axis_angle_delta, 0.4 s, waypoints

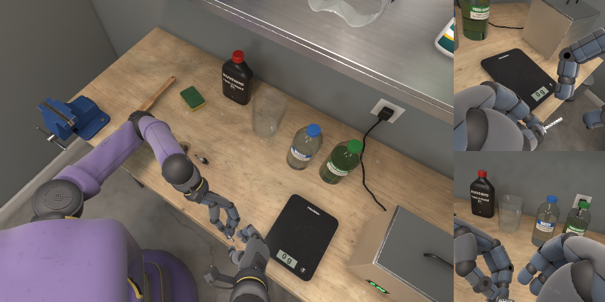R 500 92 220, -31 38 -87, 78 63 0, 21, tips 17 22 105, 26 58 106, 7 58 106. L 466 135 179, -9 -81 -58, -89 -20 42, 0, tips 27 -47 100, 26 -62 109, 7 -62 109. Camera 462 3 891, 7 45 -89, 99 -17 -1

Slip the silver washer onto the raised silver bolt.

right position: 0.6 -1.2 1.1; rotation: -0.95 0.18 0.26 0.1; gripper: 2.1; thumb: 0.0 -0.1 0.0; index: 0.0 0.0 0.0; middle: 0.0 0.0 0.0
left position: 0.0 0.0 0.0; gripper: 0.1; thumb: 0.1 -1.1 -0.7; index: 0.0 0.8 -0.2; middle: 0.0 0.8 -0.2
